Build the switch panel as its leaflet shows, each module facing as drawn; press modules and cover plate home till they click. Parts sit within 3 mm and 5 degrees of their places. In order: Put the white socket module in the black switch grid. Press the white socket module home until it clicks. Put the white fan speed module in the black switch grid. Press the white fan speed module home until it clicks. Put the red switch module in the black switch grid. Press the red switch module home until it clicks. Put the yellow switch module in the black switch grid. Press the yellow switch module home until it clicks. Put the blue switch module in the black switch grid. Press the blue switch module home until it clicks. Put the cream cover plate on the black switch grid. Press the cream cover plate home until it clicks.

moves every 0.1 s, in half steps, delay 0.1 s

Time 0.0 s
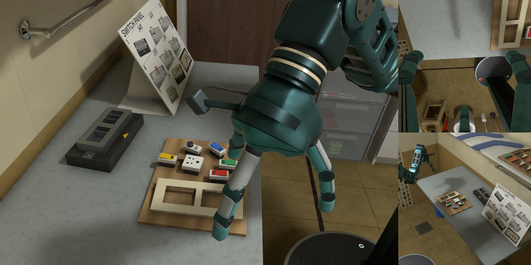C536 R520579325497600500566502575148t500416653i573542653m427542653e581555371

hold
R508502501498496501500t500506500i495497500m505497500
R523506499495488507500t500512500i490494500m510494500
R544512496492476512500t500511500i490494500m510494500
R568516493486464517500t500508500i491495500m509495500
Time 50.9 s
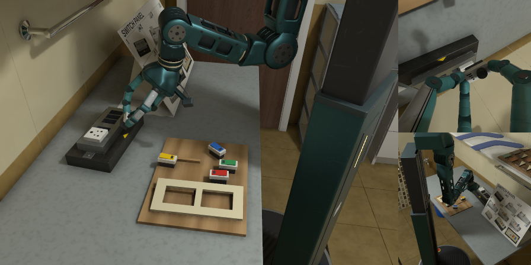C536 R458612423436573476446435447030t500492653i545526653m492505652e548577446

R456488507539454490500
R456490507538454488500
R457494506537454484500
R458498507537454481500
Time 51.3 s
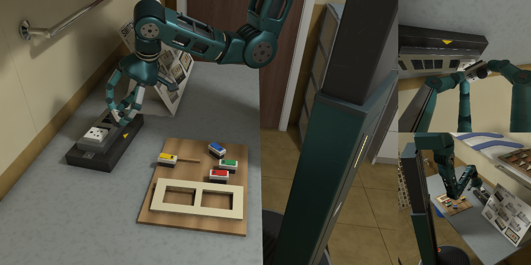C536 R449610424449583478465456417030t500492653i545526653m492505652e534575442

R458500507537454478500
R458502507534456475500
R458504507533456474500
R457508508530456471500
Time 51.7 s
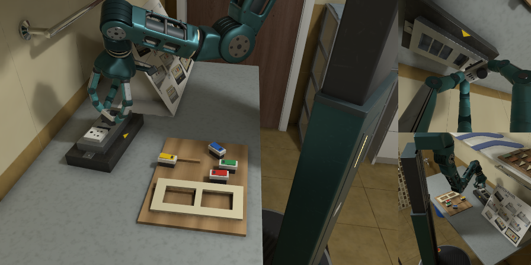C536 R441611426470595487490483402030t500492653i545526653m492505652e519569437

R458510510529456469500
R463512509525462471500
R468514506520468474500
R480514504512478484500
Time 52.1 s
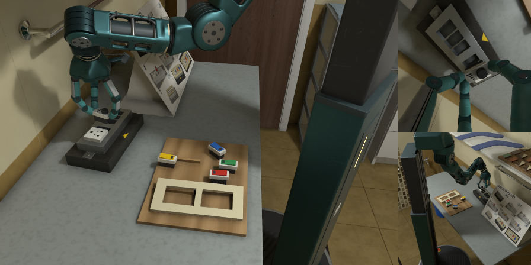C536 R433613428494600500518501402030t500492653i545526653m492505652e505560432

R490512504506488492500
hold
R500500500500498500500
R500500500
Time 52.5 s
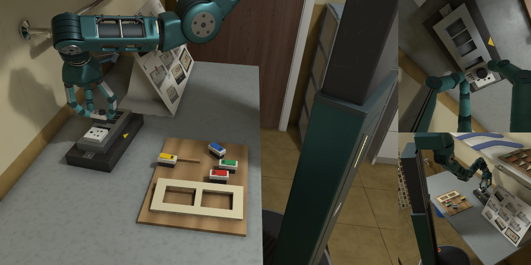C536 R431615429500600504526504404030t500492653i545526653m492505652e499555430

hold
hold
R500506497
R502514496500500497500
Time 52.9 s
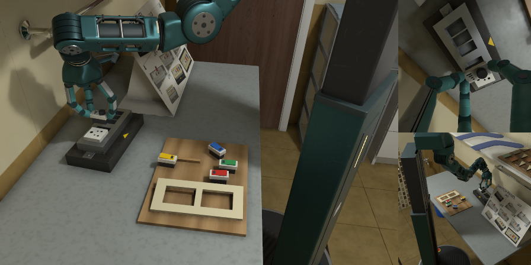C536 R431616429500600504527504404030t500492653i545526653m492505652e499556430

R502522499
R500524500
R501524502
R500520500
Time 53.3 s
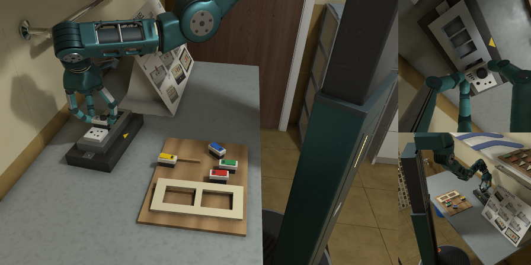C536 R432620429501600504527504404030t500492653i545526653m492505652e498554429

R500516500
R500514500
R500514500
R500514500
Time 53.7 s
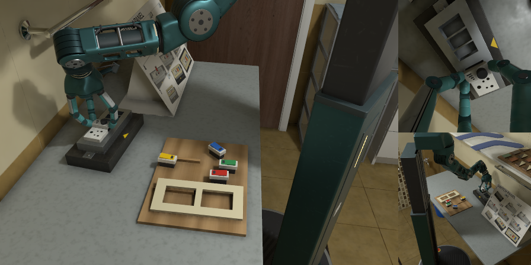C536 R432623429501600504527504404030t500492653i545526653m492505652e497554429

R500510500
hold
hold
Rt500500499i511506500m501499500
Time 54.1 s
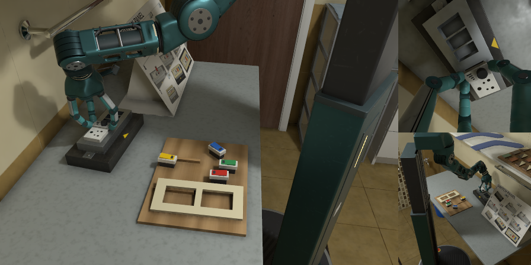C536 R431624429501600504527504404030t500492653i545526653m492505652e497553429

Ri517510499m502499500
Ri520512497
Ri507504499
Ri495497500m501500500
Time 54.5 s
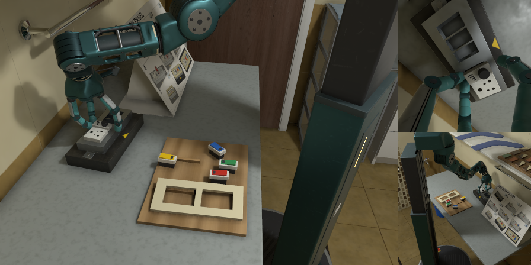C536 R431624429501600504527504404043t500491652i562536652m493504653e497554429

Rt500501500i491495501
Rm500500499
Ri496498500
Ri498499500
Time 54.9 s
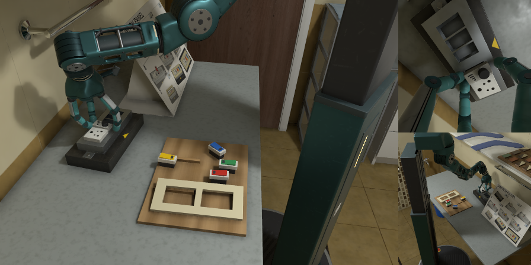C536 R432624429501600504527504404037t500491652i555532652m492504653e497554429

hold
hold
R497498500496498501500
R494494502491496502500
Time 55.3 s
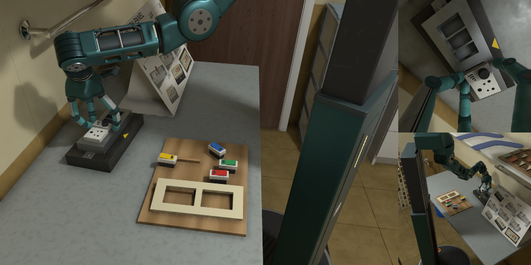C536 R432624429501600504527504404036t500491652i553531652m492504652e497554429

R494484502493498501500
R498474501
R504468499
R514470498m501500500
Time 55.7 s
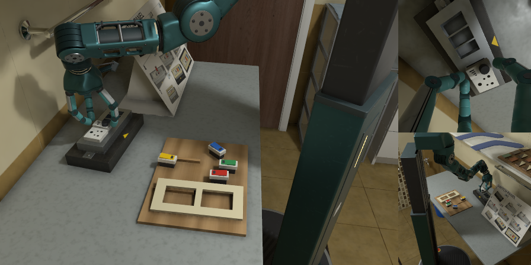C536 R431620429500600500528500404036t500491652i553531652m492504652e499555431

R529480493
R543494492
R540506491
R527510495
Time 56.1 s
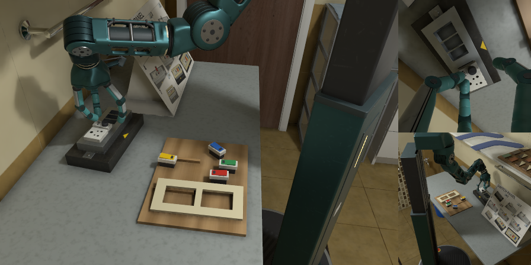C536 R437617427500600500528500404036t500491652i553531652m492504652e504559431

R513514497
R504520499
R504528502499500498500
R505536503m498501502
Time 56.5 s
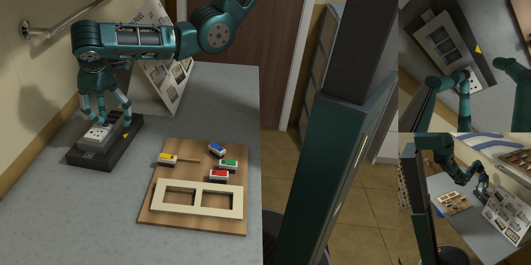C536 R439619427499600500528500404035t500491653i553531652m495503650e507562431

R507536505m496503505
Rm496502505
hold
hold
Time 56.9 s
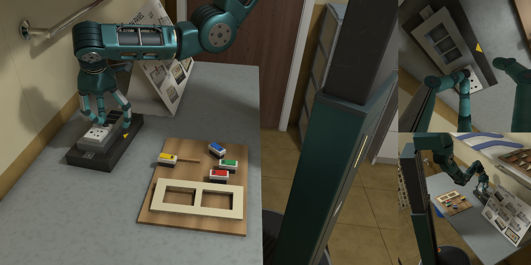C536 R439620426498600499528500404034t500490653i553531652m496502649e507561431

R509518508m494503506
R509504508m493504506
R508494506m492505506
R504488505m490506506
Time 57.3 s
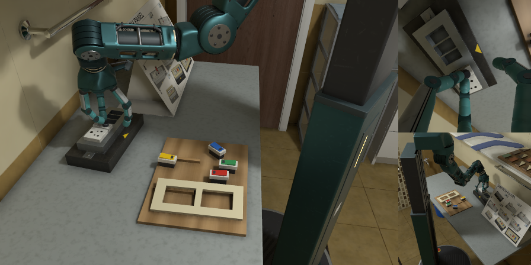C536 R440619427499600499528500404036t500490653i553531652m494504652e507562432

R486490505m491505505
R468496506m499501500
R473510505m505497497
R489522502m506496496
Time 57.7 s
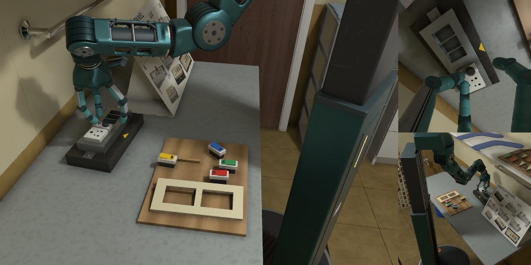C536 R436618428500600500528500404039t500492652i553531652m488507656e503559431

R497526500m505497497
R500524500
R503526500m502499499
R506534500m502499499
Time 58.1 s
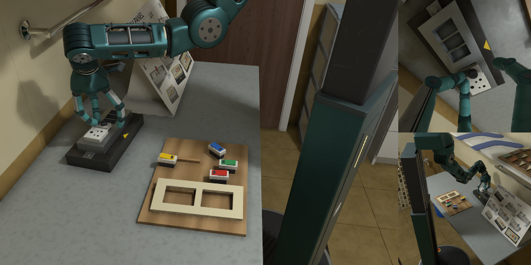C536 R435621428499600500528500404036t500492652i553531652m492504652e503558431

R507532502t500500501
R507532502m503498500
Rt500499502m503498501
Rt500498503
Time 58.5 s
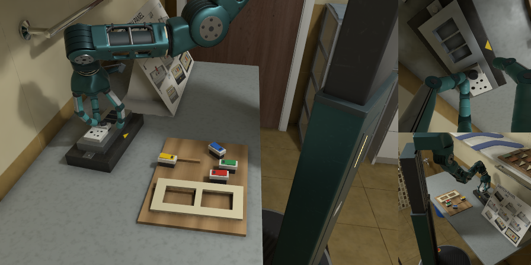C536 R435622428498600500528500404035t500493652i553531652m493504652e502558431

Rt500497503m503498502
hold
hold
R508520501
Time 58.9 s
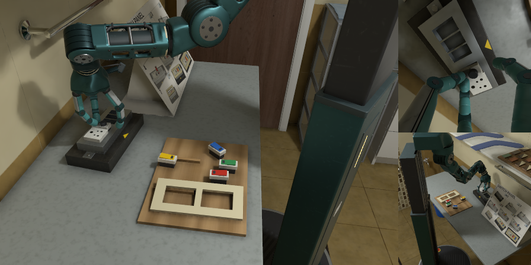C536 R434621428498600500528500404034t500492654i553531652m494503653e502558431

R510506502t500499498m497502498
R511494501t500499496m492505499
R514484498t500501497m490506500
R519480494t500501500m496502500
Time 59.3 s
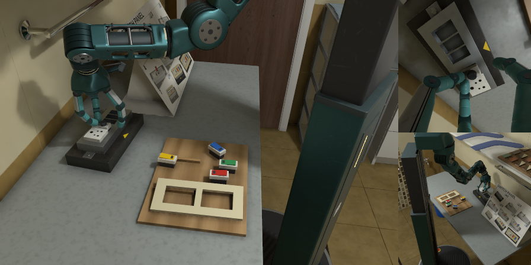C536 R436620428500600500528500404040t500491651i553531652m488507653e504560431

R523486493m503498500
R520494496t500500501m506497499
R510500496t500500501m505497500
hold
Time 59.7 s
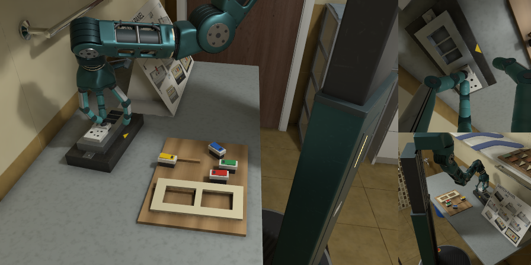C536 R439618427500600500528500404037t500491652i553531652m491505652e506561431

hold
hold
hold
R501502502
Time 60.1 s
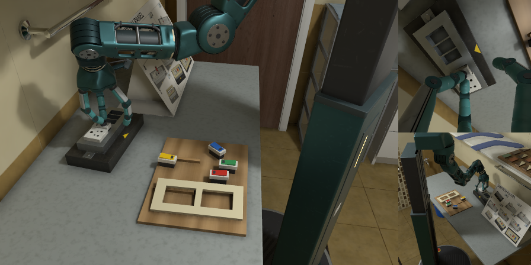C536 R440618426500600500528500404036t500491653i553531652m492505653e507562431

R501506502
R503506500
R506508500m501499499
R506510500
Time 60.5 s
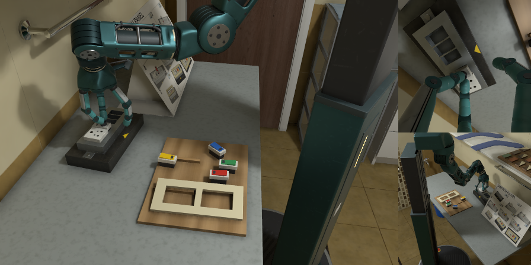C536 R440619426500600500528500404036t500491653i553531652m492504653e507562431

R506514500m502499500
R503518500
R503524500m500500501
R503526500m499501502
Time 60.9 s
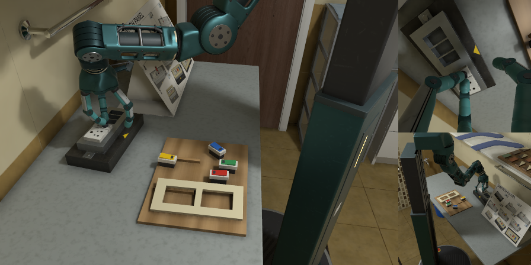C536 R440620426500600500528500404035t500491653i553531652m494503652e508562432

R504528502t500502499m498501502
R504530502t500503499m496502503
R504532502m495503504
Rt500504498m494504505
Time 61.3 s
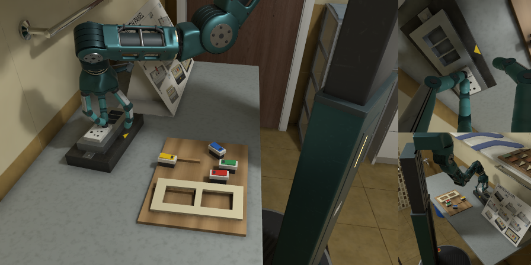C536 R440620426498600500528500404035t500491653i553531652m494503651e507562431

Rt500505498m492504506
Rt500506498
hold
R504530502
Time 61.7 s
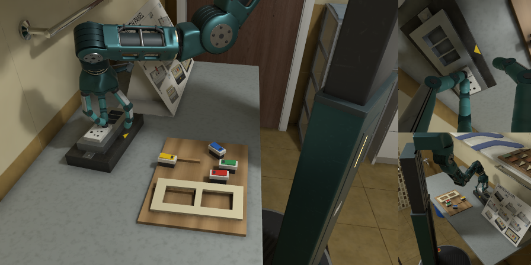C536 R440620426498600499528500404035t500491653i553531652m494503652e507562431

R504526502
R504520502
R507506502500502497500
R511490498500506503500
